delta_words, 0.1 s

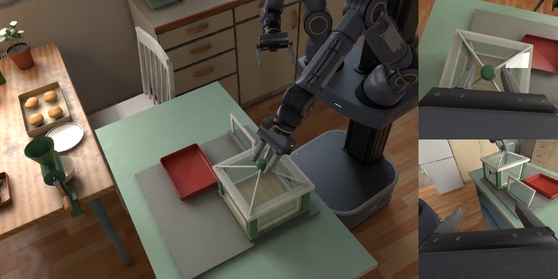R 162 906 1251, 1 37 -93, -100 1 -1, 110. L 59 914 755, -50 80 -33, -55 0 83, 52. Camera 1131, -8 72 69, 99 11 0

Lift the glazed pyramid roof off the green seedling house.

R right 0 tipaway 0 L left 2 down 2 near 1 tipaway 0
